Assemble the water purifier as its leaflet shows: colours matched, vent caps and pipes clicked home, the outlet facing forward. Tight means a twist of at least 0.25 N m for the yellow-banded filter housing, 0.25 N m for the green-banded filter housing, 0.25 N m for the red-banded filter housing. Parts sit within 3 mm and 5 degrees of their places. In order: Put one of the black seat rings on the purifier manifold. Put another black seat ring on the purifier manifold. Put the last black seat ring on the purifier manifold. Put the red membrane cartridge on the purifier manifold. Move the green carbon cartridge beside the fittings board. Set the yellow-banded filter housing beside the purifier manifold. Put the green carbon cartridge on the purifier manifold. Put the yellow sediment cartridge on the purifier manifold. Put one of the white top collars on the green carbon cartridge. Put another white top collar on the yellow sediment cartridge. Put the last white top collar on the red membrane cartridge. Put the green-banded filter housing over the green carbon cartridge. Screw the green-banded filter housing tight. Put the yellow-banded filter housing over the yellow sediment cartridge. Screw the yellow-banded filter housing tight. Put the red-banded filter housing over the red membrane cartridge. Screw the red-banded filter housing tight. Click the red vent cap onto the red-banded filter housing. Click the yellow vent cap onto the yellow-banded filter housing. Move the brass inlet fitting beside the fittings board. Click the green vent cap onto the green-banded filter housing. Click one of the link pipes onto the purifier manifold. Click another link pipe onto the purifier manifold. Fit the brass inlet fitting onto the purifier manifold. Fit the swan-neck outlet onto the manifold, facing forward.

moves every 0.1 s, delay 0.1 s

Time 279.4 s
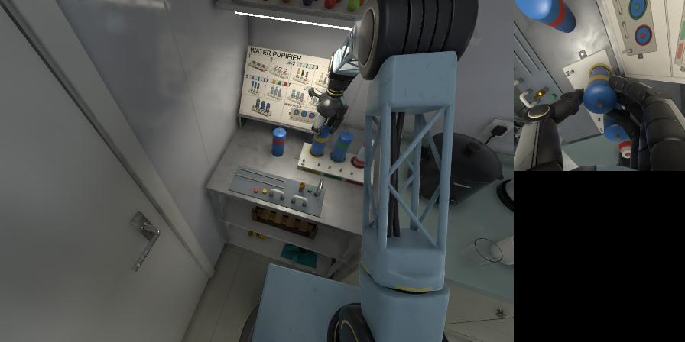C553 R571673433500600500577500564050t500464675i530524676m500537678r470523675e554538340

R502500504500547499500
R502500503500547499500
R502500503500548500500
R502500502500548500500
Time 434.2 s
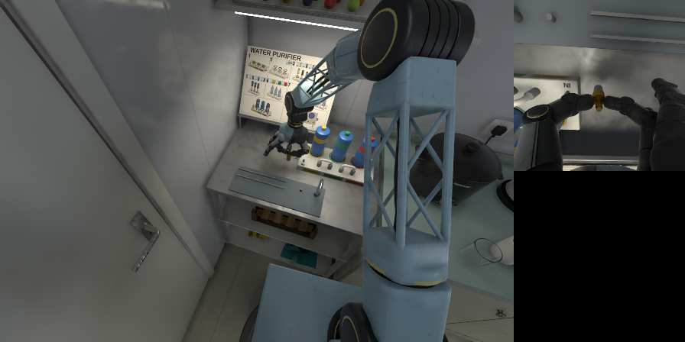C553 R539696420498600501407498538014t500479658i530597675m500517660r470596676e560543344

R534489497500529501500
R529491497499524501500
R521496498499517501500
R511502499500509501500
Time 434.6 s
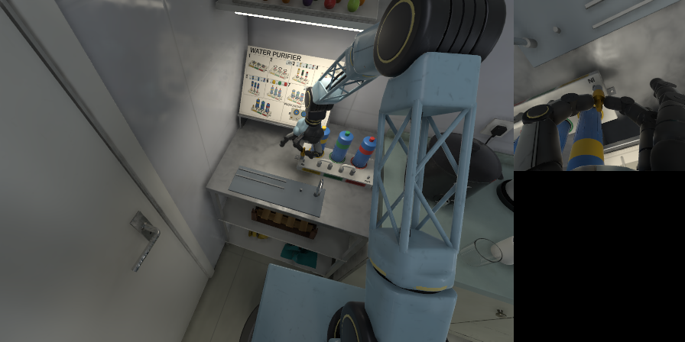C553 R553692419497600502431496572014t500479658i530595676m500517660r470595676e563538340

R504504500500504500500
R501502500
hold
hold
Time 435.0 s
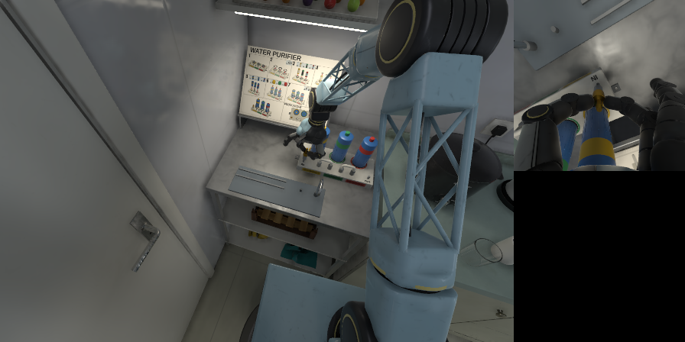C553 R555693419496600502435496576014t500479658i530595676m500517660r470595676e564539340

R499503500
R499507500
R499509500
R500507500
R500504500
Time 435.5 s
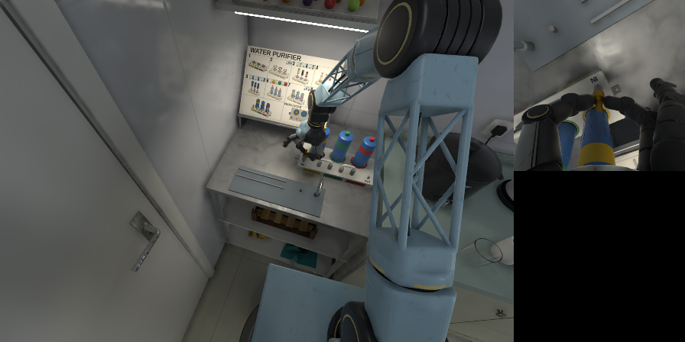C553 R555696419496600502435496576014t500479658i530595676m500517660r470595676e564540341

hold
hold
hold
R500504499
R500508499
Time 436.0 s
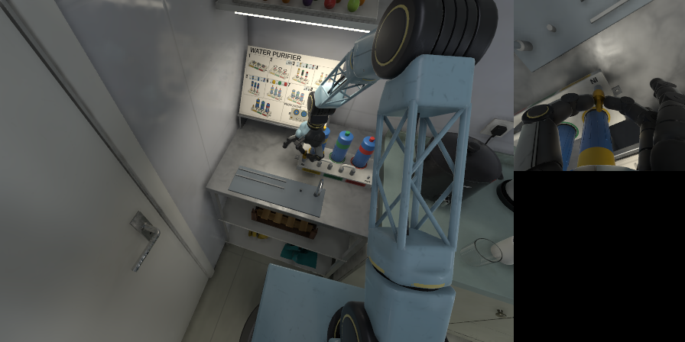C553 R555697419496600502435496576014t500479658i530595676m500517660r470595676e564541342

R500508500
R500507500
R500510500
R500512500
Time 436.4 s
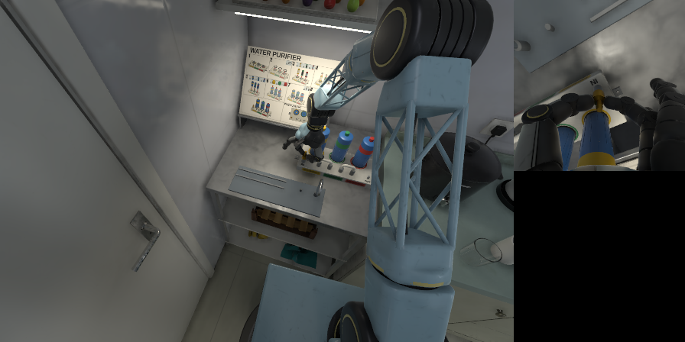C553 R555699419496600502435496576014t500480658i530595676m500517660r470595676e564542343

R500512500
R500512500
hold
hold
R500509499
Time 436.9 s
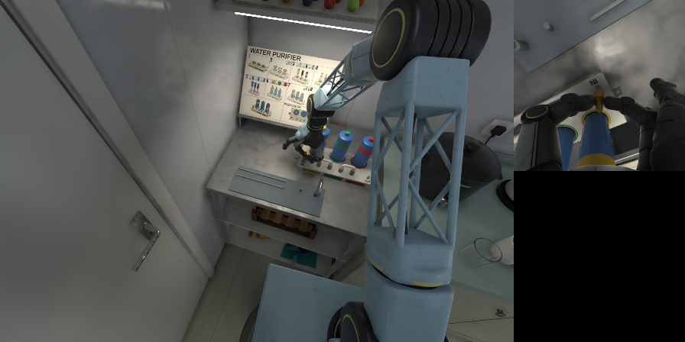C553 R555699420496600502435496576015t500479657i530595676m500517659r470595676e564542344

R500506499
R500503500
R500500500
R500497500
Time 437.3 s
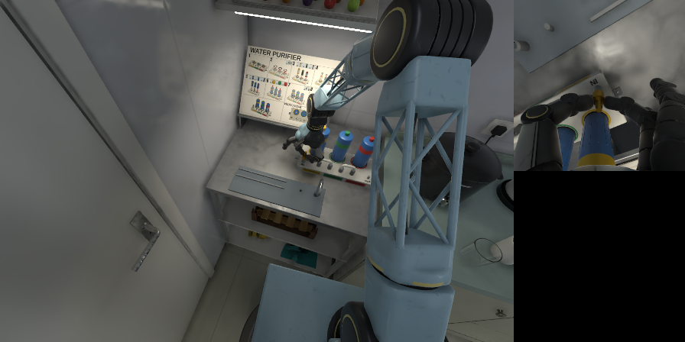C553 R555699419496600502435496576014t500479657i530595676m500517660r470595676e564542343

R500495500
R500495500
hold
hold
Rt500510494m500483490
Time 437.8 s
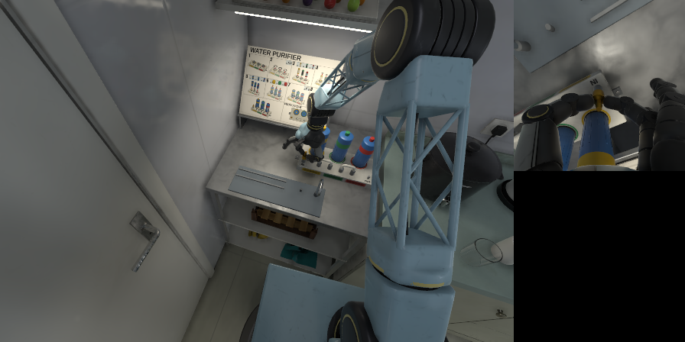C553 R555698419496600502435496576014t500479658i530595676m500516661r470595676e564541342

Rt500500499m500499500
Rt500499500m500501500
hold
Rt500498500m500502500
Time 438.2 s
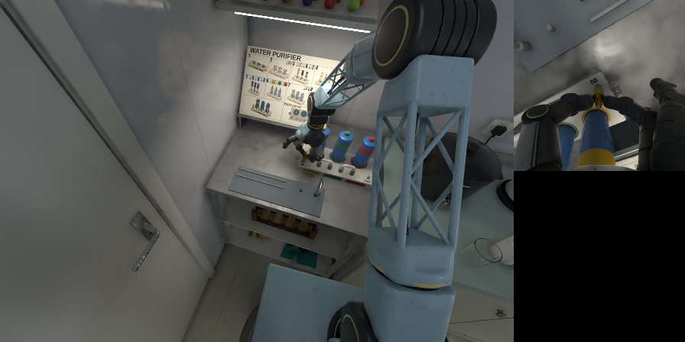C553 R555698419496600502435496576015t500479658i530595676m500517661r470595676e564541342

Rm500502500
Rt500495500i500507497m500506500r500507497
Ri500516492m500506499r500517491
Ri500517491r500522486
Ri500516490r500519487
Rt500500499i500514489r500513490
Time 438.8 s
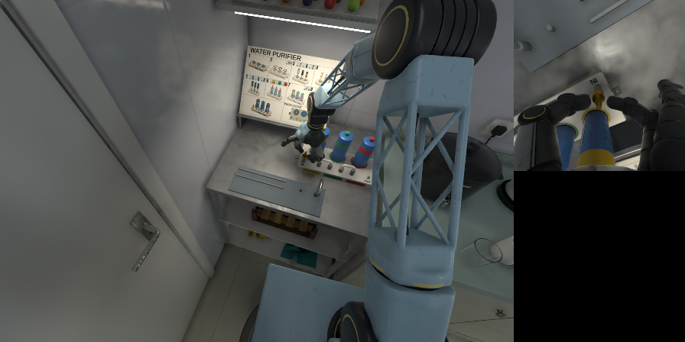C553 R555698419496600502435496576025t500474658i530608669m500523660r470610669e564541342

Ri500511491r500508493
R501495500i500508493
R501487500r500503498
R500480500t500500501
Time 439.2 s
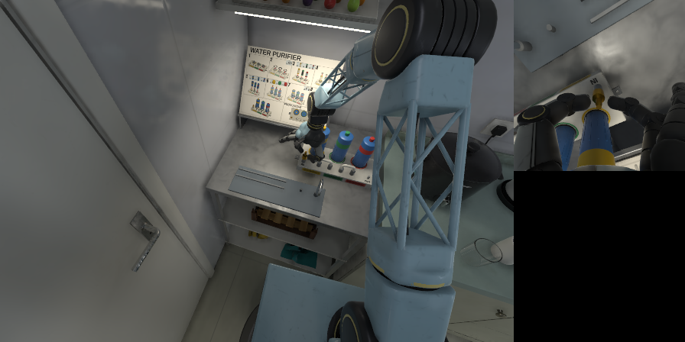C553 R555697419496600502435496576026t500474657i530622659m500524660r470623658e564541342

R500476499
R500469500
R500461500500501500500
R499460497499505500500
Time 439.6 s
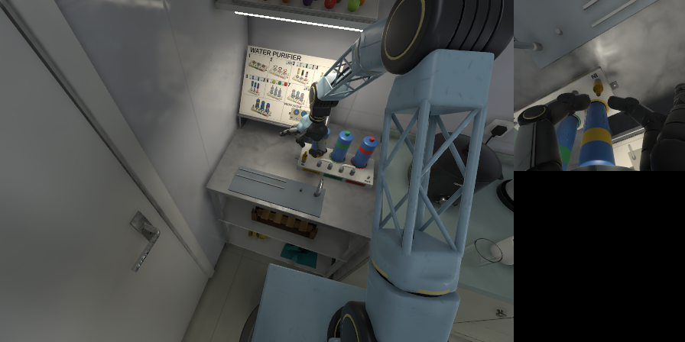C553 R555686419496600502435496576026t500474658i530624657m500524660r470625657e564535336

R497466492499512500500
R495476487499520500500e483484480
R492484482499527500500e479486482
R491490480499530500500e481488483
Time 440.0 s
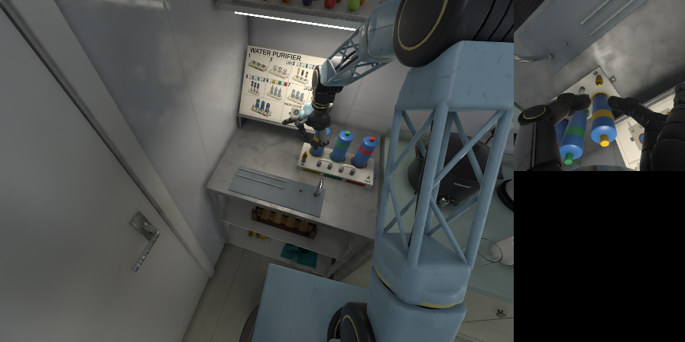C553 R553671416496600502449496586026t500474658i530624657m500524660r470624657e560526327

R491495480499531500500e483490485
R492498480499532500500
R492499480499532500500
R494500479499531500500
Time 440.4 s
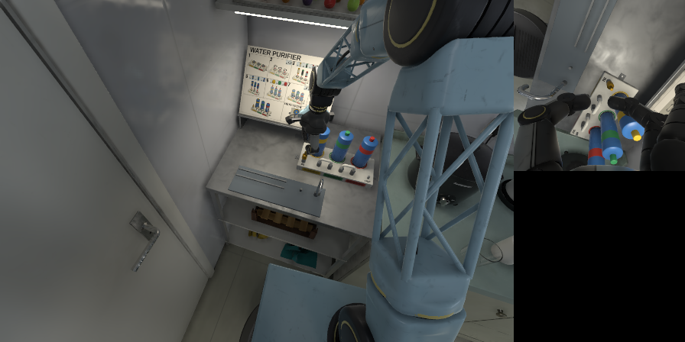C553 R550668407497600503495497600026t500474658i530624657m500524660r470624657e553521319

R496500480499531500500
R498500481499531500500
R500500482499531500500
R503500482499531500500
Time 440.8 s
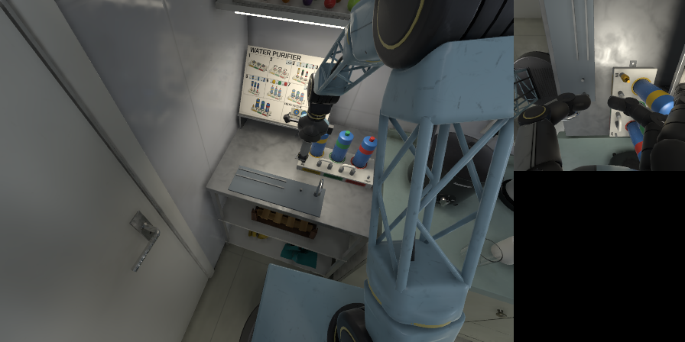C553 R548668398498600503542498591026t500474658i530624657m500524660r470624657e547518314

R506501483500531500500
R508501483500531500500
R511500483500531500500
R513500484500531500500
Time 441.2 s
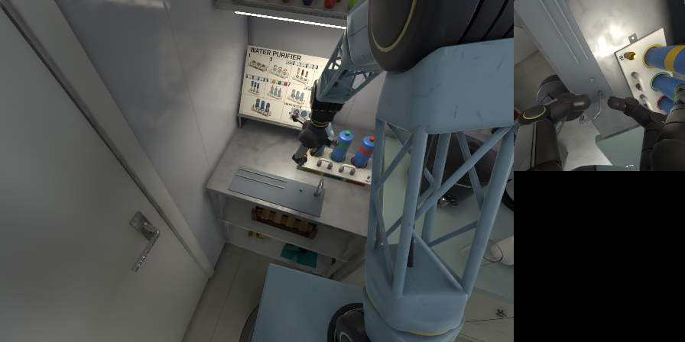C553 R550669390499600503580499560026t500474658i530624657m500524660r470624657e543516309

R515500485499531501500
R515501485500531501500
R516503485500531500500
R515506485500530500500
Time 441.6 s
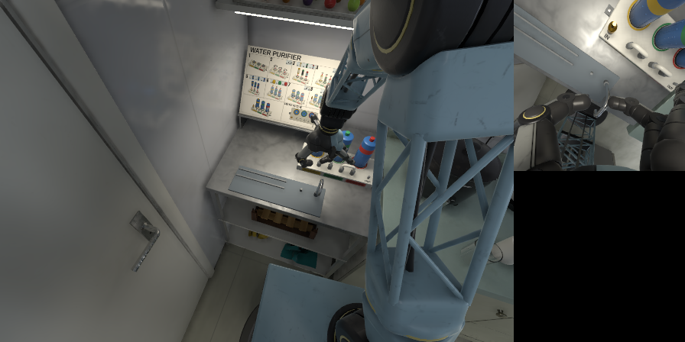C553 R557669384499600504599500516026t500474658i530624657m500524660r470624657e542514305

R514510487500527500500
R511513489500521500500
R507515493500513500500
R504513496500507500500
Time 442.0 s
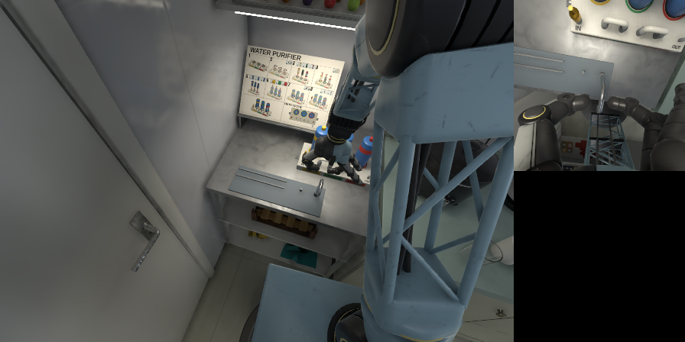C553 R563673378500600504597501475026t500474658i530624657m500524660r470624657e540514305

hold
hold
hold
hold
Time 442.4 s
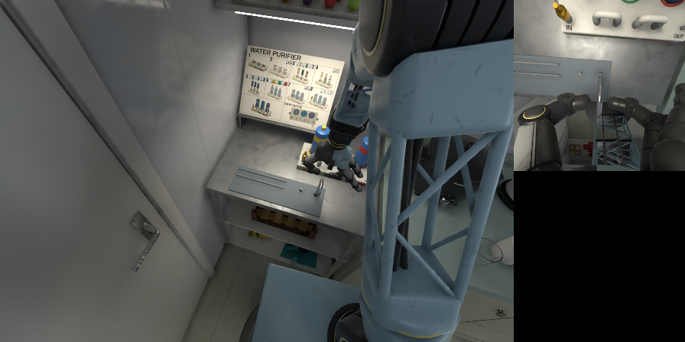C553 R564676377500600504595501469026t500474658i530624657m500524660r470624657e539516308

R502509501500501499500
R505517501499502499500
R504524500
R501527500
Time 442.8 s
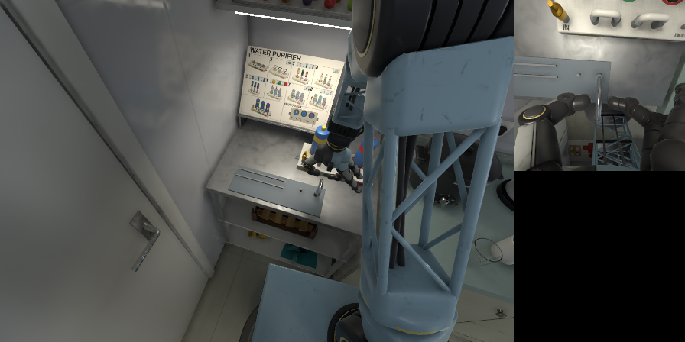C553 R565680377501600503595500468026t500474658i530624657m500524660r470624657e539518311

R500522499
R500514500
R500506499
hold
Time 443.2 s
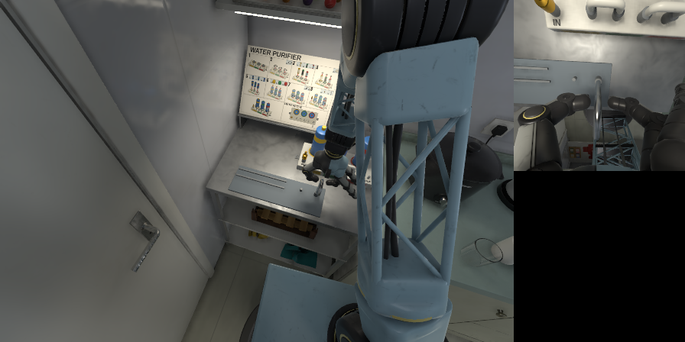C553 R565689377501600503595500468026t500474658i530624657m500524660r470624657e539522318

R500500500
hold
Rt500502500m500498500
Rt500505500m500495500
Rm500495500
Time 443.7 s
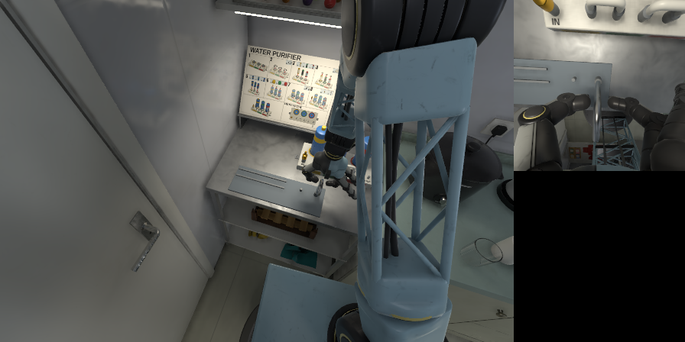C553 R565690377501600503595500468026t500474658i530624657m500523660r470624657e539523319

Rt500504500m500495500
Rt500504500m500495500
Rm500495500
Rt500504500m500495500
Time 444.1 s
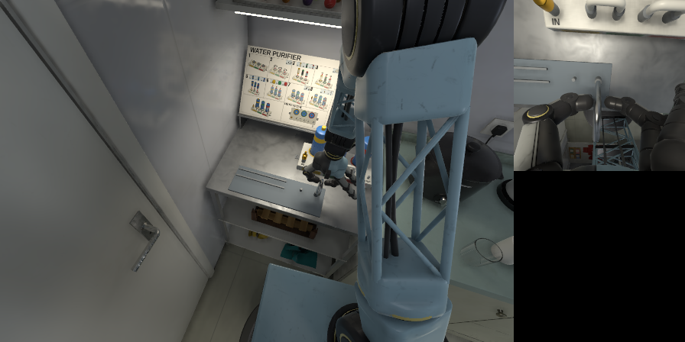C553 R565690377501600503595500468015t500479658i530624657m500517660r470624657e539523319

Rt500504500m500495500
Rt500500499m500499499
Rt500501498i500499501m500497498r500499501
Rt500502497i500495505m500494496r500495504
Rt500503497i500493506m500493496r500492506
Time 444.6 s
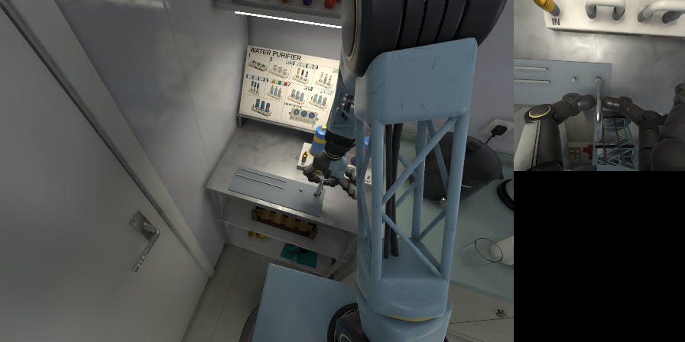C553 R565690377501600503595500468010t500481658i530624657m500514660r470624657e539523319

R500499500t500504498i500492506m500493497r500493506
R500494500i500492506r500492506
R500488500i500492506r500492506
R500486500i500492505r500492506
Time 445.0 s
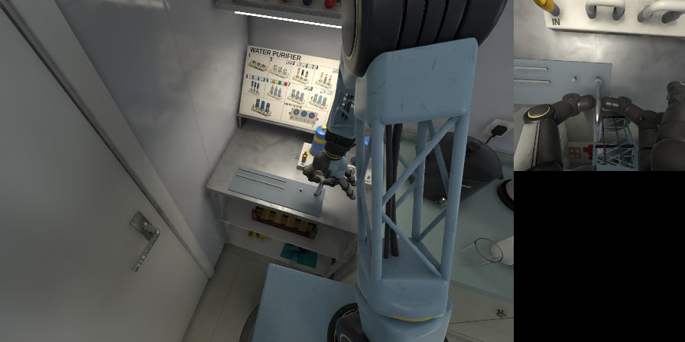C553 R565689377501600503595500468008t500481657i530615664m500512659r470616664e539522318

R500488500i500492505r500492505
R500493500500500500500i500492505r500493505
Ri500492505r500496502
Ri500492505r500497502
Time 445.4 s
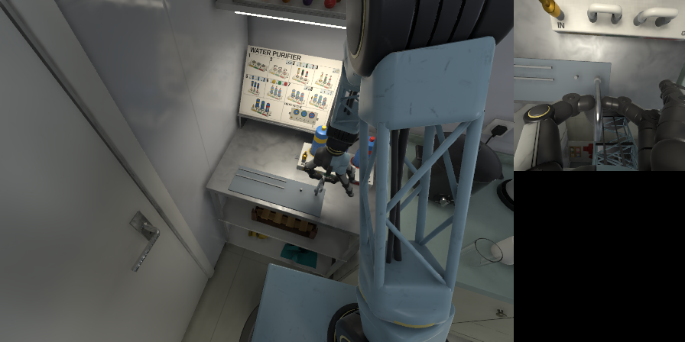C553 R565684377501600503595500468008t500482657i530606670m500512660r470606671e539520314

Ri500494503r500501499
R502500501t500506498i500498501m500491496r500507496
R511498503t500511494i500502499m500483489r500510493
R522497507499500500500t500517490i500502499m500474482r500508495
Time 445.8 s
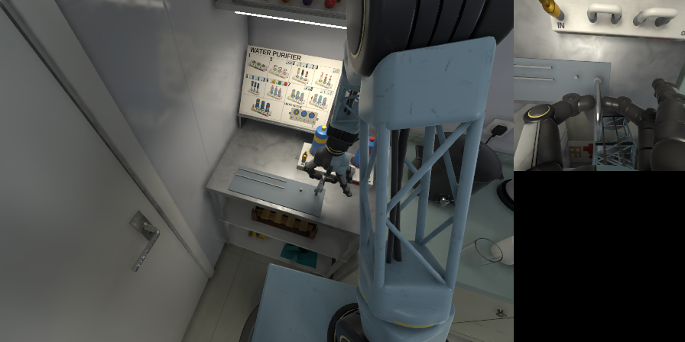C553 R565684377501600503595500468007t500482657i530598675m500512660r470603674e539520314

R536495511t500518489i500499500m500473480r500502498
R545494513498500500500m500472481r500496502
R550493515498500500500t500518490i500498501r500496503
R552493516498500499500i500497501r500493504
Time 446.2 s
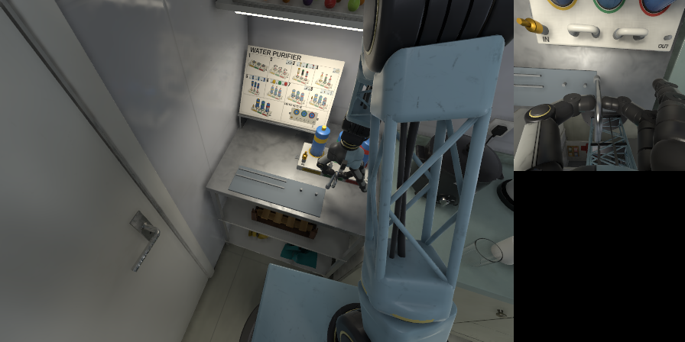C553 R579682382501600501595499468005t500483657i530598675m500512659r470608670e545521318

R552492516r500495503
R552492516499501499500m500472480r500501499
R552493515498501499500e518513518
R550494515e518514518
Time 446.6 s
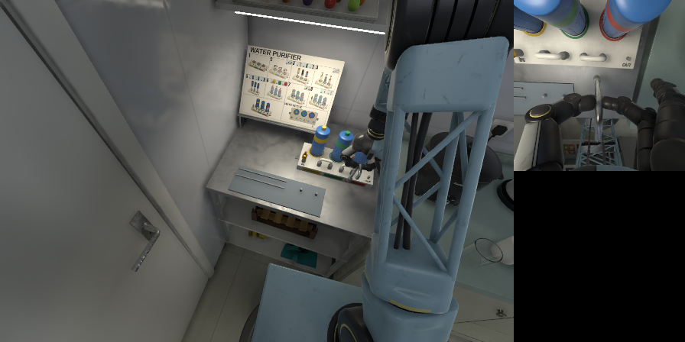C553 R602679389502600499594498467005t500483657i530595676m500512660r470598676e554525325

R543494514499500500500
R535495510499500500500
R521500506
R510505503500500499500
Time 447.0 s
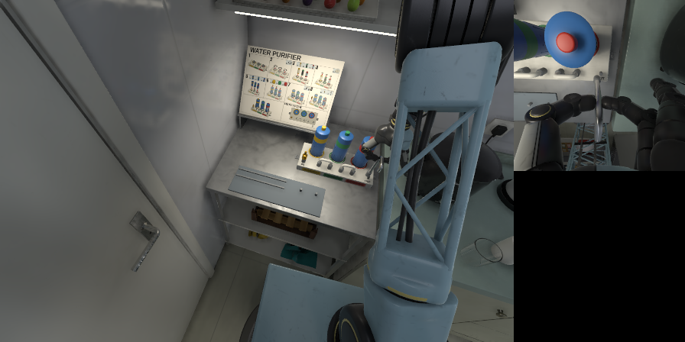C553 R621676395502600496594497467005t500483657i530595676m500512660r470603673e562531332

hold
hold
hold
R500500500
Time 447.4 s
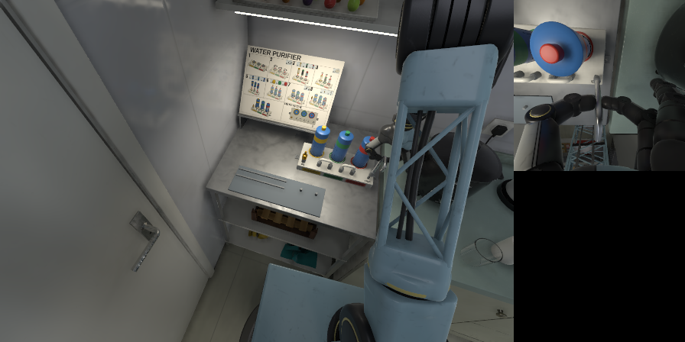C553 R624678396503600496594496467005t500483657i530595676m500512660r470603673e564532334

hold
R498502502498499499500
R496505503497499499500
R496508502498499499500
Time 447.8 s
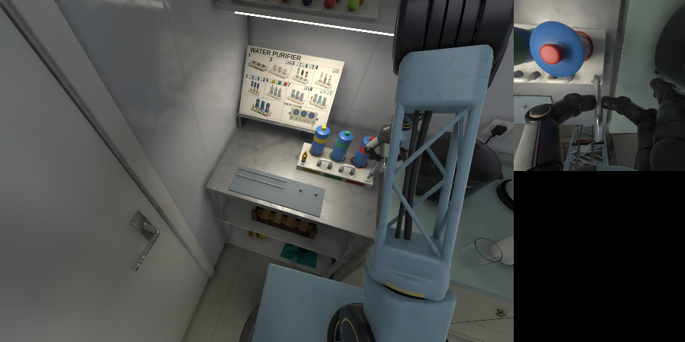C553 R623678396504600494595495468005t500483657i530595676m500512660r470603673e563533334

R499508500
R500504499
hold
R500500500
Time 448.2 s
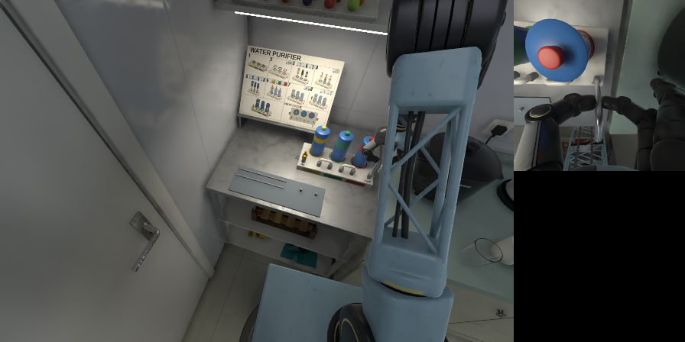C553 R623681396504600493595494469005t500483657i530595676m500512660r470603673e562535336

hold
R500501500
R500504500
R500507500
R500508500
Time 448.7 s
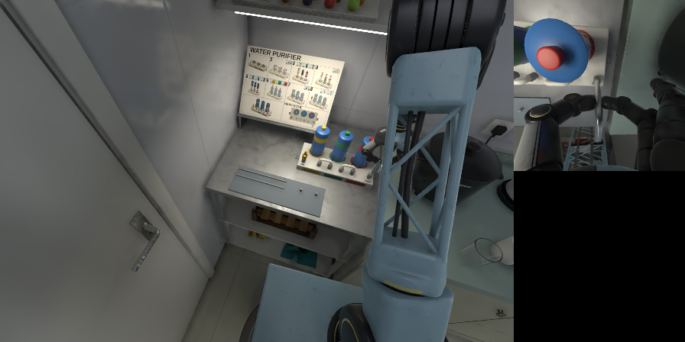C553 R623682396504600493595494469005t500483657i530595676m500512660r470603673e562535337

R500508500
R500508499
R500510500
R501510501
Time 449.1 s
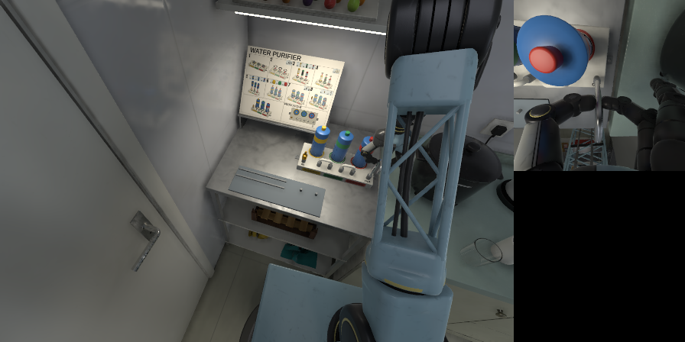C553 R623684396504600493595494469005t500484657i530595676m500512659r470603673e563536338

hold
R501510501
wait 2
R501506501
R501502501
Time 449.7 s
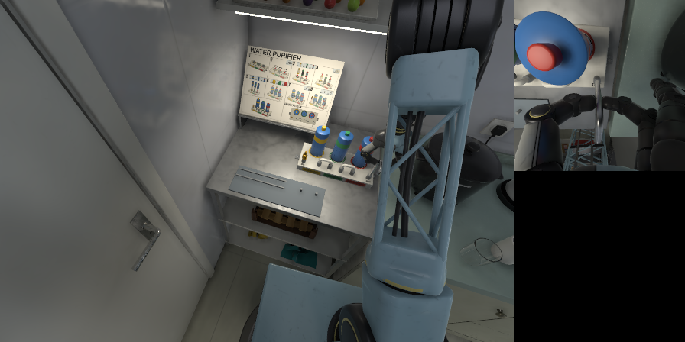C553 R623684396504600494595494469006t500484656i530595676m500512659r470603673e563536338

R501499501
R501496502
R501496502
hold
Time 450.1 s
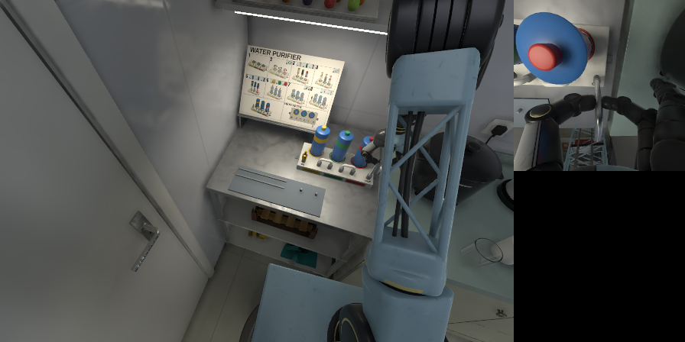C553 R622683396504600493595494469005t500484657i530595676m500512660r470603673e562536337

hold
Rt500509495m500484491r500503499
Rt500500499m500499500r500501500
Rt500499500m500499500
Rm500500499
Rt500500499m500500499
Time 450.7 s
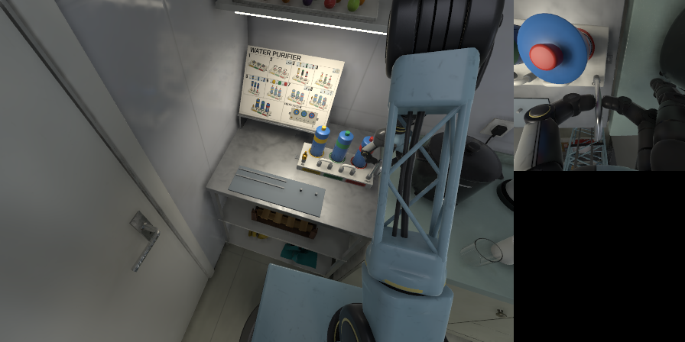C553 R623683396504600493595494469008t500482658i530595676m500513661r470604673e562536337

R500499500t500499500i500502499m500501499r500502499
Rt500495499i500505497m500505499r500505497
Rt500491500i500515492m500510499r500509494
R500500500i500517490m500510500r500515489
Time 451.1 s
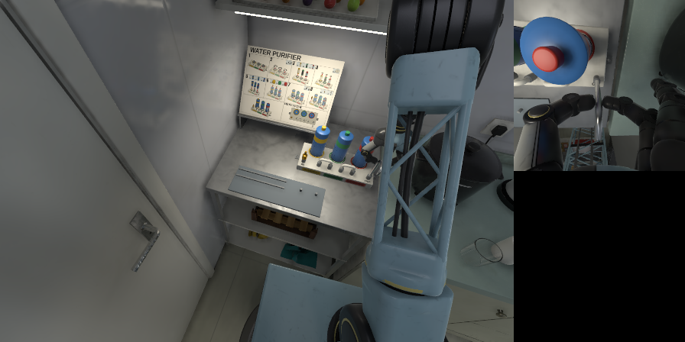C553 R623682396504600493595494469011t500481658i530597675m500515660r470604673e562535337

Rt500496500i500520487m500506500r500510492
Rt500499500i500515489
Ri500511492r500511491
R500495500i500506495r500513490
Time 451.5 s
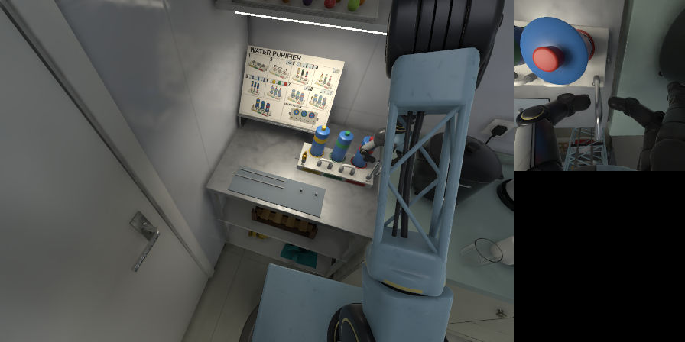C553 R623682396504600493595494469027t500474657i530618662m500524660r470613667e562536337

R500487500r500511491
R500480500i500501499
R500477500
R499478496
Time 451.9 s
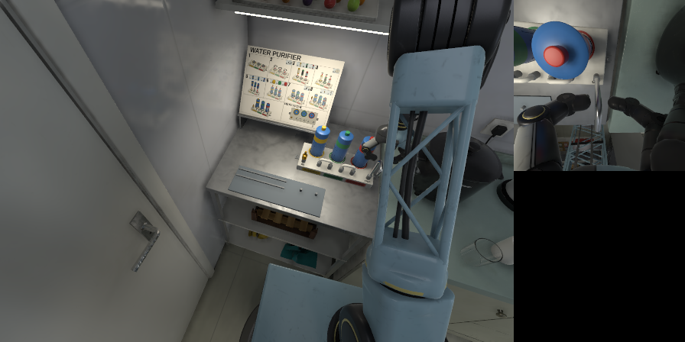C553 R623677396504600494595494469027t500474657i530624657m500524660r470624658e562533335

R497480489
R493479480
R489475472
R487472466
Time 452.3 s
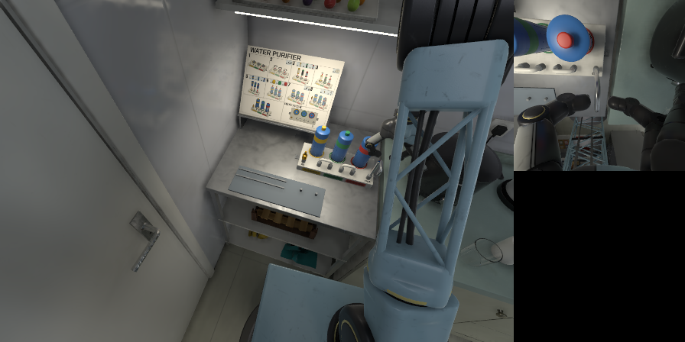C553 R621668392504600494595494469027t500474657i530625657m500524660r470624657e560527327

R488471464
R490476470
R492483478
R495490487
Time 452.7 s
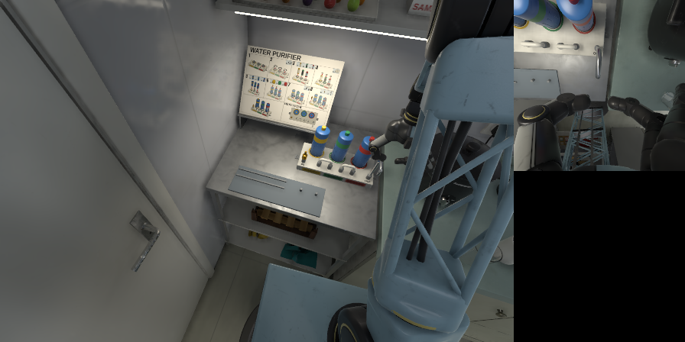C553 R616656377504600494595494469027t500474657i530625657m500524660r470624657e557515310

hold
hold
hold
hold
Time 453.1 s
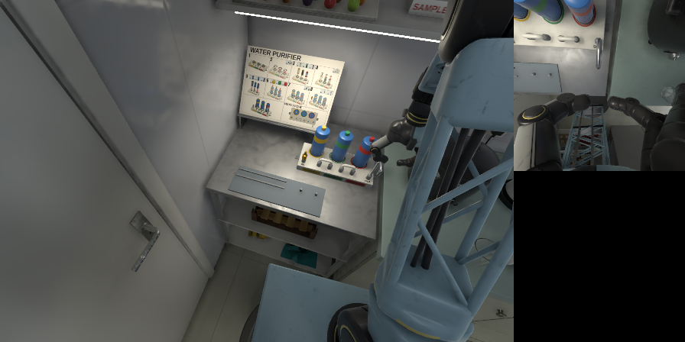C553 R615654374504600494595494469027t500474657i530625657m500524660r470624657e556513306

hold
hold
hold
hold
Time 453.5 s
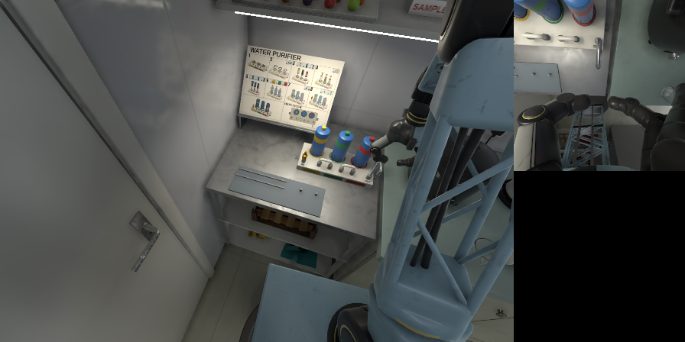C553 R615654374504600493595494469027t500474657i530625657m500524660r470624657e556513306

hold
hold
hold
hold
